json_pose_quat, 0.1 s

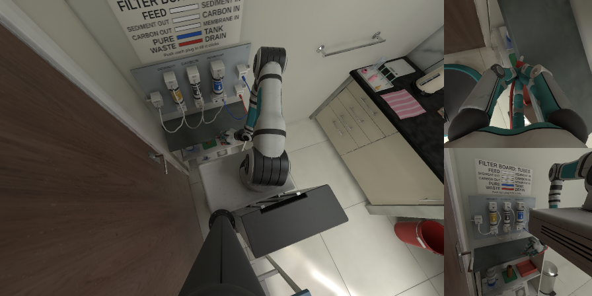R 424 27 53, 44 53 -73, 46 -83 -32, 6, tips 0 -10 146, 10 -3 146, 6 8 146, -6 12 147, -12 -5 146. Base. Camera -4 169 1013, 34 -11 -93, -31 -95 0
{"arm": {"position": [0.424, 0.027, 0.053], "rotation": [0.233, -0.911, -0.181, -0.287], "gripper": 0.006, "thumb": [0.000, -0.010, 0.146], "index": [0.010, -0.003, 0.146], "middle": [0.006, 0.008, 0.146], "ring": [-0.006, 0.012, 0.147], "little": [-0.012, -0.005, 0.146]}, "base": [0.000, 0.000, 0.000]}

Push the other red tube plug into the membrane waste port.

{"arm": {"position": [0.405, -0.001, 0.055], "rotation": [0.249, -0.920, -0.110, -0.282], "gripper": 0.000, "thumb": [0.000, -0.008, 0.145], "index": [0.006, -0.002, 0.144], "middle": [0.004, 0.005, 0.144], "ring": [-0.005, 0.006, 0.144], "little": [-0.008, -0.002, 0.144]}}
